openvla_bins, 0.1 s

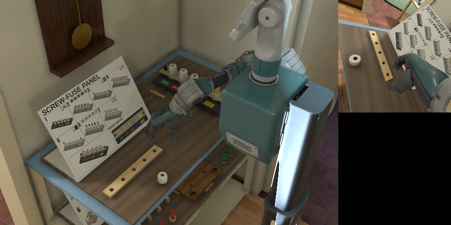R -28 90 1678, 1 74 68, -100 5 -4, 47, tips 15 16 124, 23 78 125, 6 78 125, -10 40 66, -21 39 59. Base. Camera 1309, 0 -74 -67

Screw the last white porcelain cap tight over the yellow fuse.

127 143 116 127 120 120 125 128 128 128 128 128 128 128 128 128 128 128 128 128 128 128 128 128 128
